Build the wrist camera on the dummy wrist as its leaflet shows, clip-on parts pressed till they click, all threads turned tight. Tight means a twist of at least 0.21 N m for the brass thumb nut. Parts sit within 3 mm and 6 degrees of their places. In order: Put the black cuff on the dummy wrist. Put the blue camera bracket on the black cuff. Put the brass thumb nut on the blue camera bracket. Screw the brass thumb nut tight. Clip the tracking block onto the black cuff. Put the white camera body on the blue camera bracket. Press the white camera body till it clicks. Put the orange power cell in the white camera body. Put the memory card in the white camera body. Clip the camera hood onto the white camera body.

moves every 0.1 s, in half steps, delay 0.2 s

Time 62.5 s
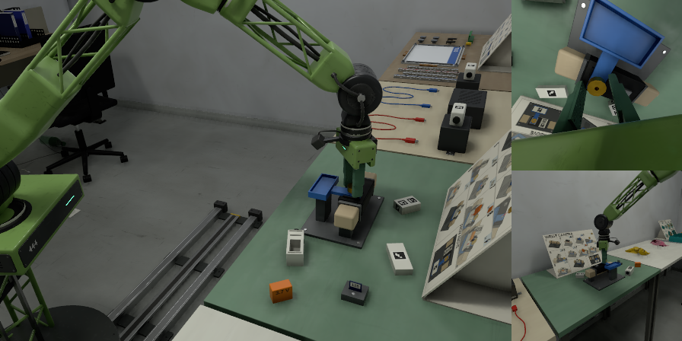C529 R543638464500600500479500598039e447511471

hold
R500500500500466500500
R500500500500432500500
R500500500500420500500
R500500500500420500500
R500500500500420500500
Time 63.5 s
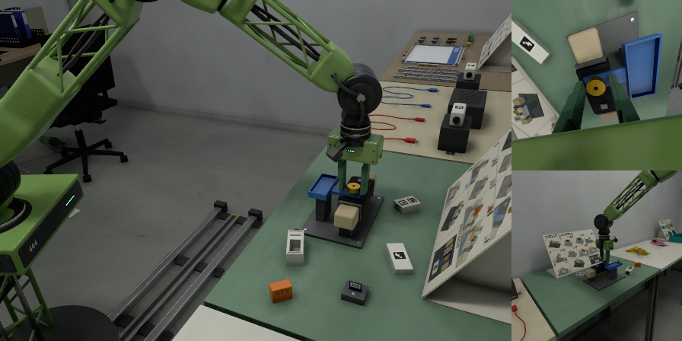C529 R543638464500600500408500540039e447511471

R500500500500420500500
R500500500500422500500
R500500500500422500500
R500500500500420500500
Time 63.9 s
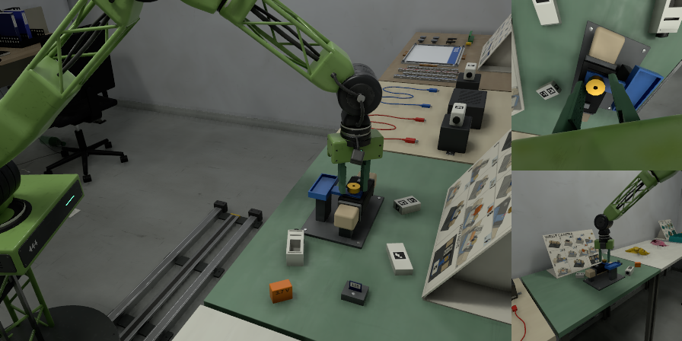C529 R543638464500600500402500479039e447511471

R500500500500420502500
R500500500500420502500
R502502500500420500500
R500500500500420498500
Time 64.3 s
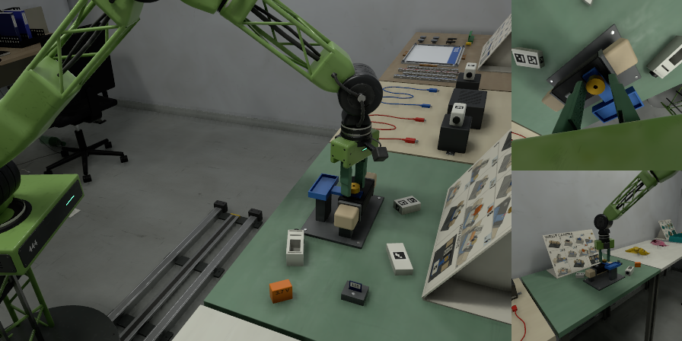C529 R543638464500600500432500427039e447511471

R500500500500420500500
R500500500500420500500
R500502500500420500500
R500498500500420500500
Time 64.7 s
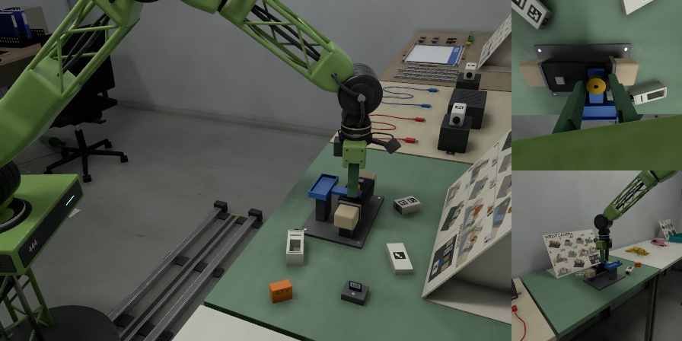C529 R543638464500600500486500401039e447511471

R500498500500420500500
R500500500500420500500
R500500500500420500500
R500500500500422500500
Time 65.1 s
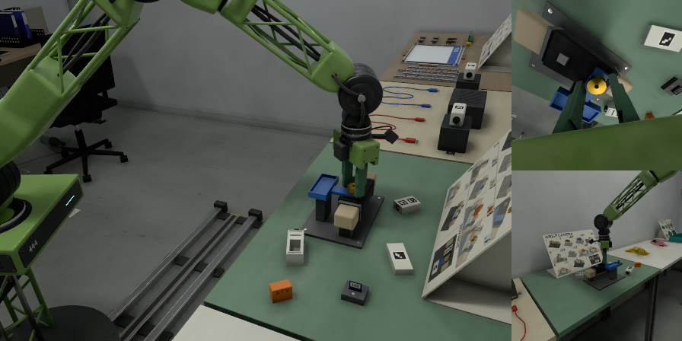C529 R543638464500600500546500411039e447511471

R500500500500422500500
R500500500500420500500
R500502500500420500500
R500500500500420500500
